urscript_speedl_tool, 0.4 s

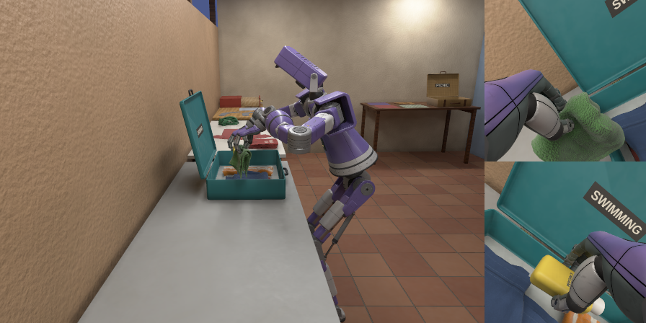R -37 479 1903, -14 99 -1, -99 -14 -6, 44, tips 15 17 124, 21 77 125, 4 77 125, -13 76 122. L -11 420 1635, -21 98 -1, 98 21 6, 5, tips 16 -39 123, 20 -60 126, 3 -59 125, -13 -55 122. Base. Camera 683, -1 28 96, 100 2 0

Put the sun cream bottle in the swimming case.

speedl(in_tool([0.000, 0.000, 0.000, 0.00, 0.00, 0.00]), a=5) # right
rq_move(177) # right
set_thumb([0.000, 0.000, 0.000]) # right
set_index([0.000, 0.000, 0.000]) # right
set_middle([0.000, 0.000, 0.000]) # right
set_ring([0.000, 0.000, 0.000]) # right
speedl(in_tool([0.000, 0.000, 0.000, 0.00, 0.00, 0.00]), a=5) # left
rq_move(255) # left
set_thumb([0.000, 0.000, 0.000]) # left
set_index([0.000, 0.000, 0.000]) # left
set_middle([0.000, 0.000, 0.000]) # left
set_ring([0.000, 0.000, 0.000]) # left
set_base([-0.042, -0.129, -0.074])
